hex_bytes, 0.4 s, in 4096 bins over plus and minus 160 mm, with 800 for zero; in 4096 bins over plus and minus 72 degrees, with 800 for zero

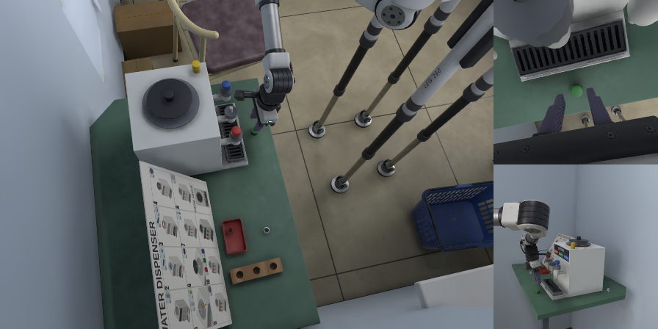R 79 1046 536, -20 98 -4, -20 0 98, 36. Base. Camera 1121, 5 94 35, 100 -5 0

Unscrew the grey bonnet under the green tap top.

9E9811403800800800903800800800
